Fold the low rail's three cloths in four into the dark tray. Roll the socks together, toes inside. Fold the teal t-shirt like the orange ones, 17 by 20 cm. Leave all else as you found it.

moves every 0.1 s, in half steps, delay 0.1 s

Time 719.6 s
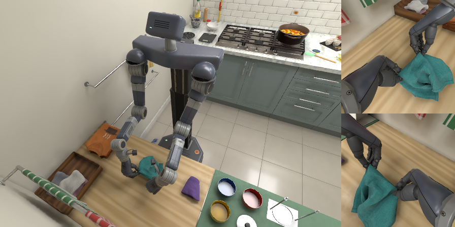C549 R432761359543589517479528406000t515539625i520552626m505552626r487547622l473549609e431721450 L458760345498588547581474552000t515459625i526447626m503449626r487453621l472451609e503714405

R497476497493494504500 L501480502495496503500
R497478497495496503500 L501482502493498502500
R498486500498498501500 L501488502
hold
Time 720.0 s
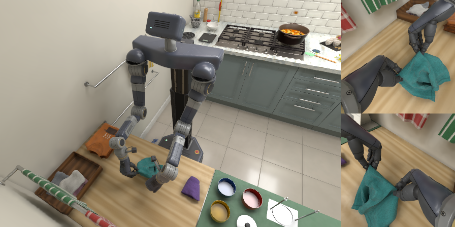C549 R431756358540591515482524404000t515539625i520552626m505552626r487547622l473549609e431721450 L458756345495590543580478555000t515459625i526447626m503449626r487453621l472451609e503716408

hold
hold
hold
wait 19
R500482500495498505500 L500482500493498502500
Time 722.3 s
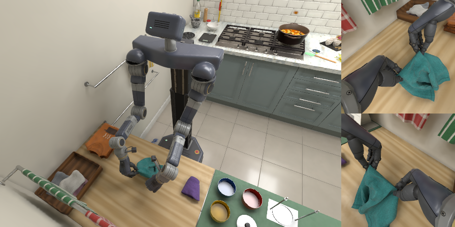C549 R431756358540591515482523404000t515539625i520552626m505552626r487547622l473549609e431721450 L458756345496590543580478555000t515459625i526447626m503449626r487453621l472451609e503716408

R499464498490496508500 L498464500488498505500
R498458500490496508500 L500458500488500505500
R498458500492498508500 L500460500489500503500
R500460498492498508500 L498460500489500503500
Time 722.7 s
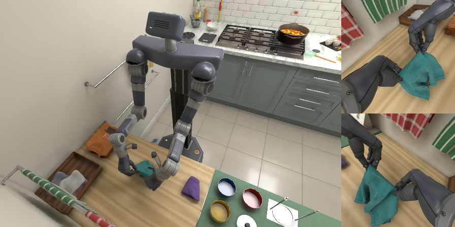C549 R430749357535593510483516403000t515539625i520553626m505552626r487547622l473549609e431721450 L457749344492593536581484557000t515459625i526447626m503449626r487453621l472451609e504717409

R500460498490496508500 L499460498488502505500
R499460498490496508500 L500458498488502505500
R497460497490498508500 L500460500488500505500
R497462497490498506500 L499462498489500503500
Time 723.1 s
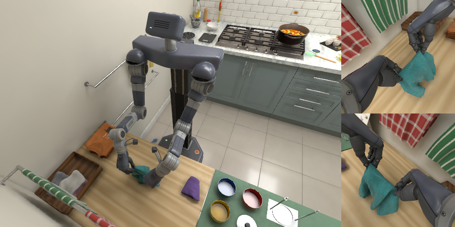C549 R429740356528596503485508401000t515539625i520553626m505552626r487547622l473549609e431721450 L457740343489596527581493558000t515459625i526447626m503449627r487453621l472451609e504717410

R497466495492498506500 L498466493491500504500
R496468493493500504500 L496466493493500504500
R496468493493500504500 L496468493493500504500
R496466493493500504500 L498468493493500504500
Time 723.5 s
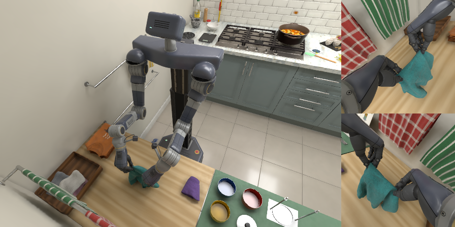C549 R428733354525597497485501401000t515539625i520553626m505552626r487547622l473549609e430720449 L456733341486597521581499558000t515459625i526447626m503449627r487453621l472451609e503717410

R497466495491500504500 L498468493493500504500
R497468495491500504500 L498466493493500504500
R496468493493500504500 L498466493490500506500
R496466493493500504500 L498468493490500506500
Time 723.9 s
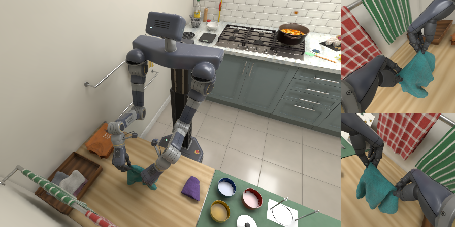C549 R427726352521597491485494401000t515539625i520553626m505552626r487547622l473549609e430719448 L455726338483597515581505558000t515459625i526447626m503449627r487453621l472451609e502716408

R497468495493500504500 L497470495493500504500
R499482498495500503500 L499480498
hold
hold
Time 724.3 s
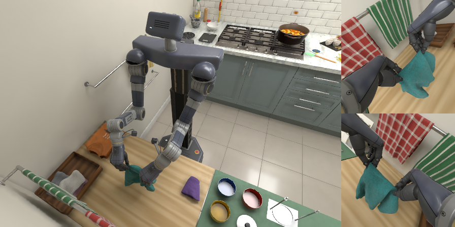C549 R426721351519597487486490402000t515539625i520553626m505552626r487547622l473549609e429718446 L454721337481598510581510558000t515459625i526447626m503449627r487453621l472451609e501715407

hold
hold
hold
hold
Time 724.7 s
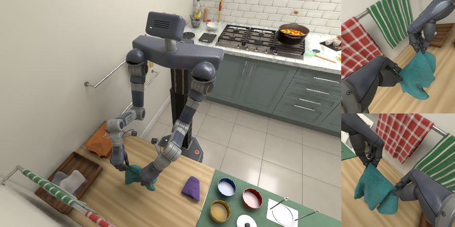C549 R426721351519597487486490402000t515539625i520553626m505552626r487547622l473549609e429718446 L454721337481598511581510558000t515459625i526447626m503449627r487453621l472451609e501715407

hold
hold
hold
hold
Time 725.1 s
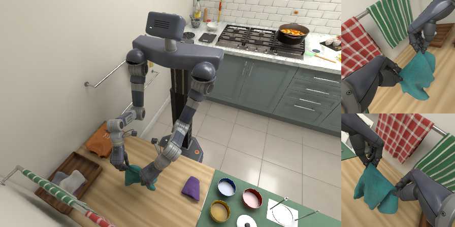C549 R426721351519597487486490402000t515539625i520553626m505552626r487547622l473549609e429718446 L454721337481598511581510558000t515459625i526447626m503449627r487453621l472451609e501715407

hold
hold
hold
hold
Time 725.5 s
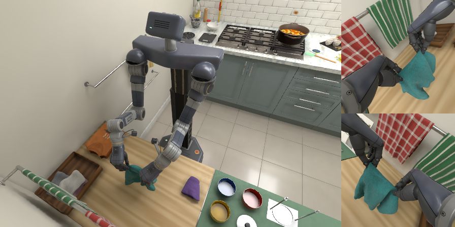C549 R426721351519597487486490402000t515539625i520553626m505552626r487547622l473549609e429718446 L454721337481598511581510558000t515459625i526447626m503449627r487453621l472451609e501715407

hold
hold
hold
hold
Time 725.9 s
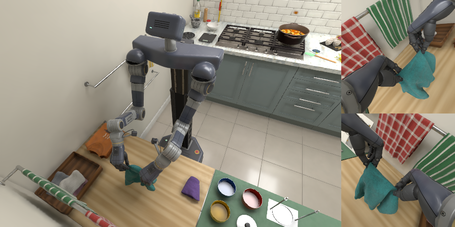C549 R426721351519597487486490402000t515539625i520553626m505552626r487547622l473549609e429718446 L454721337481598511581510558000t515459625i526447626m503449627r487453621l472451609e501715407

hold
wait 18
R500498492493500502500 L502500492493498504500
R500500484488500507500 L501502482488498507500e500502508
R501502482485500509500 L501502480487498509500
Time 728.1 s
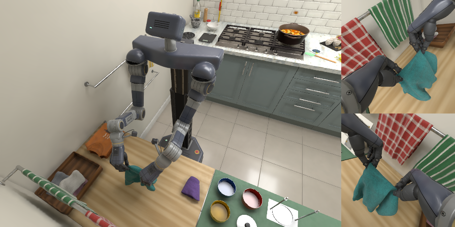C549 R426721349518597484486487402000t515539625i520553626m505552626r487547622l473549609e429718446 L454721335479597507580513558000t515459625i526447626m503449627r487453621l472451609e501715408

R501502480485500509500 L501502480487498509500
R501502480486500507500 L503502480485498509500
R501502480486500507500 L503502480485496509500
R501502480485502509500 L501502480485496509500
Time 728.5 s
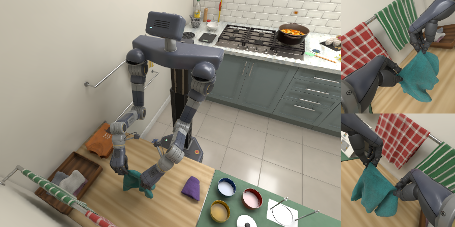C549 R426722343512596474487475404000t515539625i520553626m505552626r487547622l473549609e430719448 L454722330472596497578525557000t515458625i526447626m503449627r487453621l472451609e502716410

R501500480485502509500 L501502480485498509500
R501500482484500506500 L501500480487498509500
R501502482484500506500 L501502480487496509500
R501502480485500509500 L501502480485496509500
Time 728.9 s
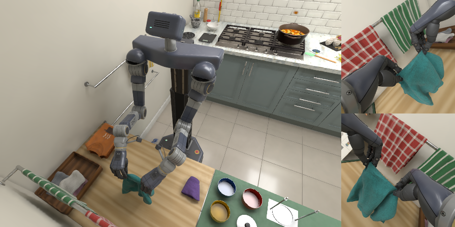C549 R425722338506593463488464408000t515539625i520553626m505552626r487547622l473549609e431720450 L454722324466593486575535556000t515458625i526446626m503449627r487453621l472451609e504718411

R501502480485500509500 L501502480485498509500
R499502481486500507500 L501502480485498509500
R501502482486500507500 L501502480485498509500
R501502480485500509500 L501502480487498509500
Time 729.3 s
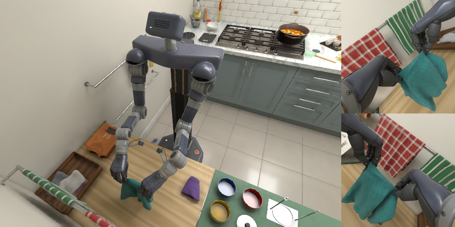C549 R425723333501589454490454412000t515539625i520553626m505552626r487547622l473549609e432721451 L454723319461589476571546553000t515458625i526446626m503449627r487453621l472451609e506719412

R501502480485500509500 L501502480487496509500
R501502480485500509500 L501502480485496509500
R501502482486500507500 L501502482487498509500
R501500490491500504500 L502500490492498506500
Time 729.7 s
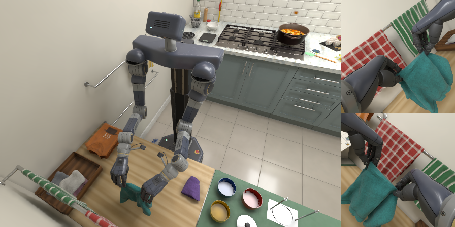C549 R425723327495583444494444417000t515539625i520553626m505552626r487547622l473549609e432721451 L454724313456583466566556550000t515458625i527446626m503449627r487453621l472451609e507720413

hold
hold
hold
hold
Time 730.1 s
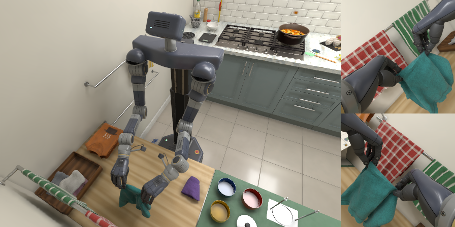C549 R425723326494581442494442419000t515539625i520553626m505552626r487547622l473549609e433721451 L454724312454581464565558549000t515458625i527446626m503448627r487453621l472451609e508720413

hold
R499498504
hold
hold
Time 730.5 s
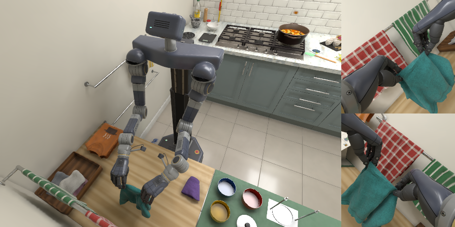C549 R425723326494581442494442419000t515539625i520553626m505552626r487547622l473549609e432721451 L454724312454581464565558549000t515458625i527446626m503448627r487453621l472451609e508720414

R500498502
hold
hold
hold
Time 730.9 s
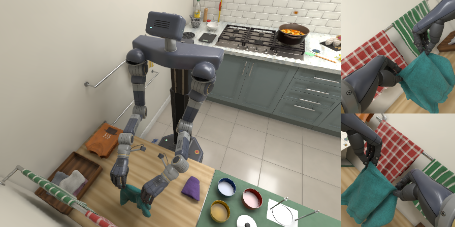C549 R425723326494581442494442419000t515539625i520553626m505552626r487547622l473549609e432721451 L454724312454581464565558549000t515458625i527446626m503448627r487453621l472451609e508720413

hold
hold
hold
hold
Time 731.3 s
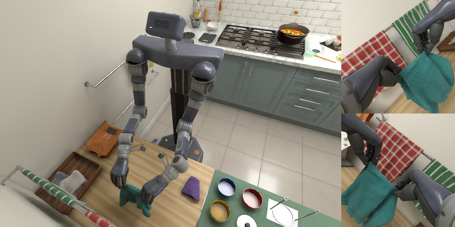C549 R425723326494581442494442419000t515539625i520553626m505552626r487547622l473549609e432721451 L454724312454581464565558549000t515458625i527446626m503448627r487453621l472451609e508720413

hold
hold
hold
hold
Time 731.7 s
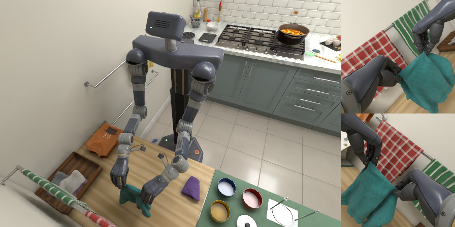C549 R425723326494581442494442419000t515539625i520553626m505552626r487547622l473549609e432721451 L454724312454581464565558549000t515458625i527446626m503448627r487453621l472451609e508720413

hold
hold
hold
hold
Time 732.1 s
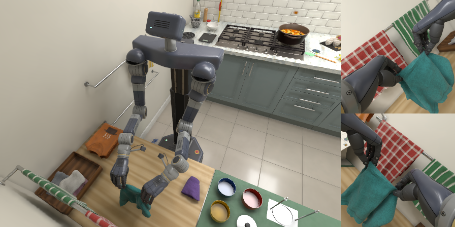C549 R425723326494581442494442419000t515539625i520553626m505552626r487547622l473549609e432721451 L454724312454581464565558549000t515458625i527446626m503448627r487453621l472451609e508720413

hold
hold
hold
hold
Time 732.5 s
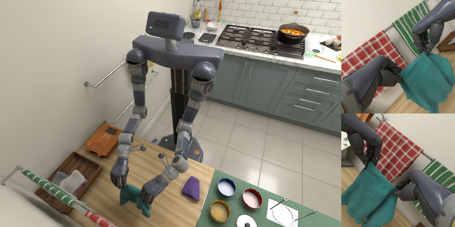C549 R425723326494581442494442419000t515539625i520553626m505552626r487547622l473549609e432721451 L454724312454581464565558549000t515458625i527446626m503448627r487453621l472451609e508720413

hold
hold
hold
hold
hold
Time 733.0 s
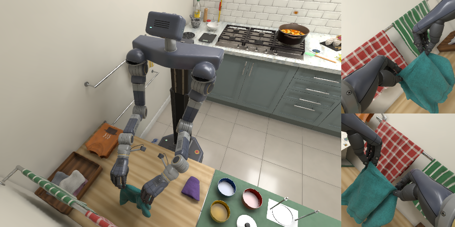C549 R425723326494581442494442419000t515539625i520553626m505552626r487547622l473549609e432721451 L454724312454581464565558549000t515458625i527446626m503448627r487453621l472451609e508720413

hold
hold
hold
R501508502 L500508502
R501518502 L500518502
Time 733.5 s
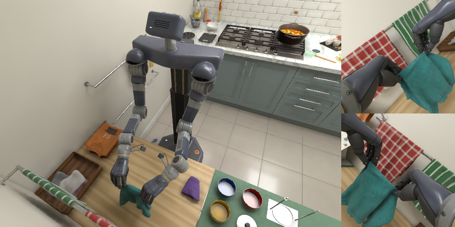C549 R425723326494581442494442419000t515539625i520553626m505552626r487547622l473549609e432721451 L454724312454581464565558549000t515458625i527446626m503448627r487453621l472451609e508720413

R501524502 L501522502
R501524502 L501522502
R501522502 L501522502500502498500
R500520502 L501522502
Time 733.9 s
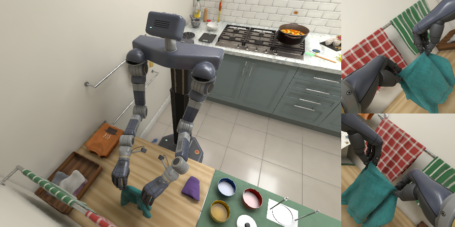C549 R425728326494581442494442419000t515539625i520553626m505552626r487547622l473549609e433722453 L454728312454581464565558549000t515458625i527446626m503448627r487453621l472451609e509721414

R500520502 L500520502
R499522504 L500520502
R495518511 L496516509
R490512516 L490512516
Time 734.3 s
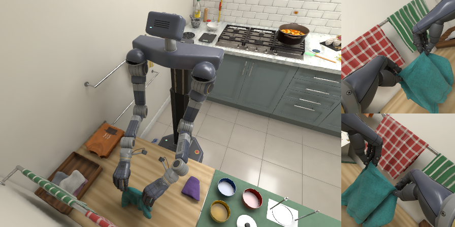C549 R425734326494581442494442419000t515539625i520553626m505552626r487547622l473549609e433722454 L454734312455582465566557548000t515458625i527446626m503448627r487453621l472451609e509721415

R485508517 L485510519
R485508519 L485510519
R485510519 L485510517
R487512517 L485508519
